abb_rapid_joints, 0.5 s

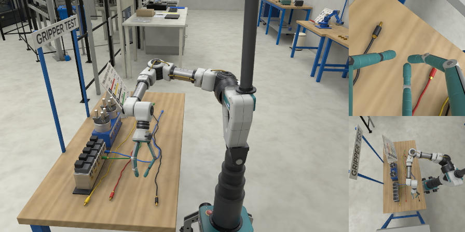R joints 99 30 -104 105 -85 41 -104, 483 146 102, 11 58 -81, 99 -8 8, 18, tips 0 -29 199, 8 4 200, -7 5 199. Torso joints 300. Base. Camera 386 1064 917, -6 -87 -49, -100 6 1
MoveAbsJ [99.4,29.7,-104.3,105.5,-85.1,41.5,-104.1], vmax, fine, tool0;
g_MoveTo 17.9;
Set_thumb [0.0,-29.2,199.4];
Set_index [7.6,3.9,199.7];
Set_middle [-7.0,4.6,199.3];
Set_torso [299.6];
Set_base [0.0,0.0,0.0];

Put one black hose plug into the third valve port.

MoveAbsJ [100.6,31.4,-107.5,116.0,-93.8,39.3,-93.3], vmax, fine, tool0;
g_MoveTo 18.0;
Set_index [7.7,4.0,199.7];
Set_middle [-7.1,4.7,199.2];
Set_base [-0.1,0.0,0.0];
